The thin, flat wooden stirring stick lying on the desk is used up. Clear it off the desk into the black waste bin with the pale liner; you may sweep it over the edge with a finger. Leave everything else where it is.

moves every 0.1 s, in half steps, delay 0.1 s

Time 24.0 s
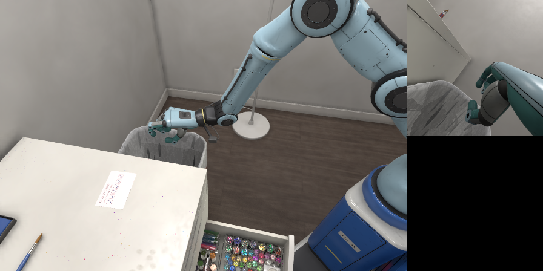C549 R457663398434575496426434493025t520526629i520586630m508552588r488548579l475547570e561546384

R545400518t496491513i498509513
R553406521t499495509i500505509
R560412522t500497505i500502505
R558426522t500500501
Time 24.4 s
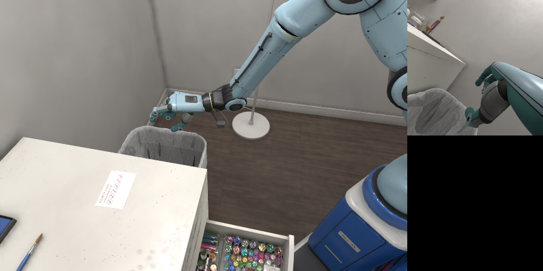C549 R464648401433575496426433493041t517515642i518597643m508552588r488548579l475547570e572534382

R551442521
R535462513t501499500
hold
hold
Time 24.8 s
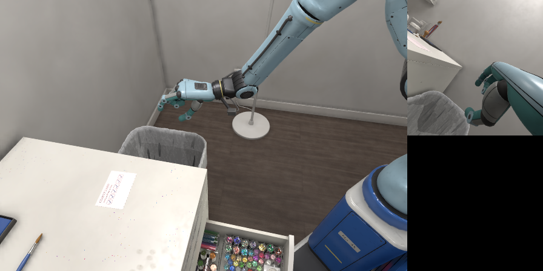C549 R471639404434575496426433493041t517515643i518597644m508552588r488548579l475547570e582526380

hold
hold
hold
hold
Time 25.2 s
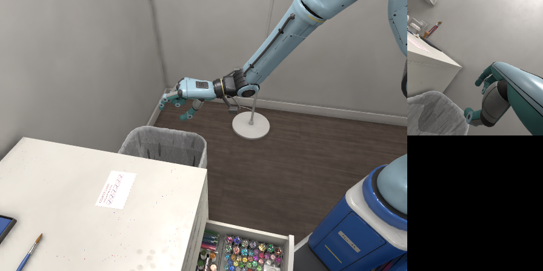C549 R472638404434575496426434493043t518514643i518597644m508552588r488548579l475547570e583525380

hold
hold
hold
hold
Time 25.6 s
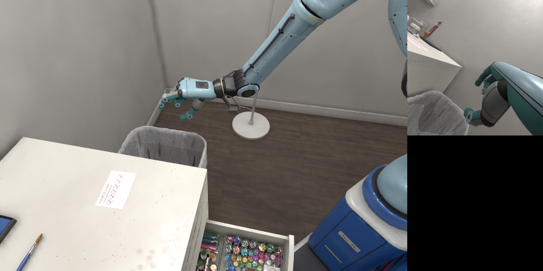C549 R472638404434575496426434493043t518514643i518597644m508552588r488548579l475547570e583525380

done
